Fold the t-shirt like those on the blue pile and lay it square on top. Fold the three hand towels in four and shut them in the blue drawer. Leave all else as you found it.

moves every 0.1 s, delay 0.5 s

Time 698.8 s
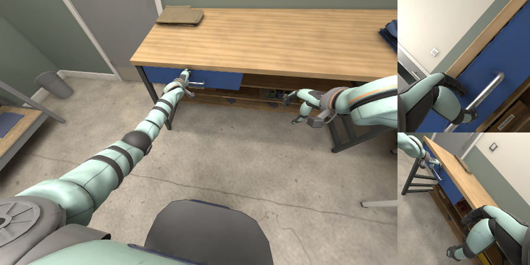C561 R566588317499600509490491599053t513506604i518572605m503572605e624531241 L476626406513580558483560422038t513485604i518436605m504432604e441596294 E512546

L492480477496506501500
Rt500498500i500502500m500502500 L492482476496506501500t500503500i500497500m500503499
L490483475497506502500
Rt500497500i500503500m500502500 L489483475497506502500t500503501i500496500m500498500
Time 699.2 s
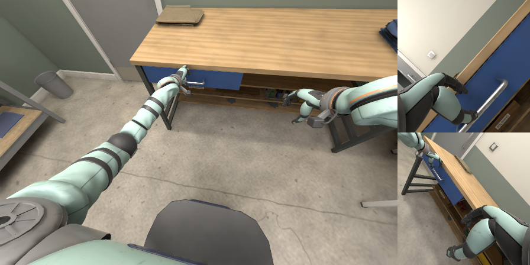C561 R566588316499600509490491599053t513506604i518572605m503572605e624531241 L474618399515583554477556420042t512485604i518436605m504424606e429596292 E512546

Rt500497500i500503500m500503500 L489484475496506502500t500504500i500496500m500497500
L489485475496505501500
Rt500497500i500503500m500503500 L489486475496505501500t501505500i500495500m500495500
Rt500497500 L489487475496506502500t501502500i500498500m500498500
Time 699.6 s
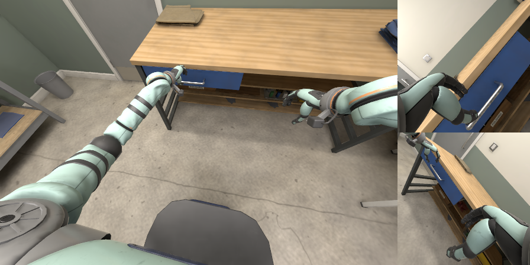C561 R566588316499600509490491599055t513506605i518573605m503573605e625531241 L471610389517586548469551420039t512486604i518435605m504434605e416595290 E512546

Rt500496500i500503500m500504500 L489487474496506502500t500506500i500494500m500494500
Rm500503500 L488488474496506501500t500502500i500498500m500498500
Rt500496500i500504500m500504500 L488488474496506501500t500507500i500494500m500493500
L487488474496505502500t500502500i500499500m500498500
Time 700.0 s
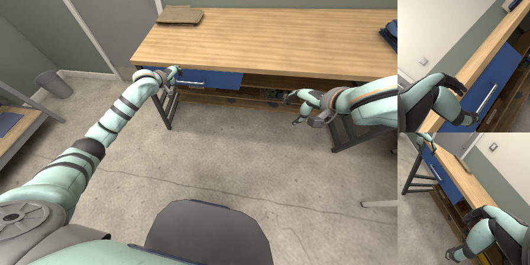C561 R566588316499600509490491599061t513503605i518576605m503576605e625531241 L467604378518589542461546420046t512490604i518431605m504431605e405593286 E512546

Rt500496500i500504500m500504500 L487489474496505502500t500507500i500493500m500493500
L488490474496506502500t500502500i500498500m500498500
Rt500497500i500503500m500504500 L488490475496506501500t500507500i500493500m500493500
Rt500498500 L488490476497505501500t500503500i500498500m500498500
